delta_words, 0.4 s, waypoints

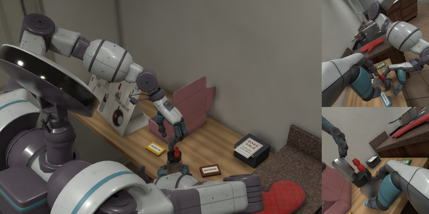R 18 1231 1181, 10 38 92, 99 0 -11, 59, tips 22 16 153, 30 96 155, 6 96 154. L 2 1065 1205, -1 100 1, -84 -2 54, 37, tips 21 -30 153, 34 -86 155, 9 -87 155. Base. Camera 1299, -2 60 80, 100 3 0

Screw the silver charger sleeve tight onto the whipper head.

R right 1 up 1 tipaway 0 close 15t504535493i499478496m500489498 L right 1 up 2 away 1 ccw 18 tipright 1 open 1t500500500i500501500m500500500 B500500500
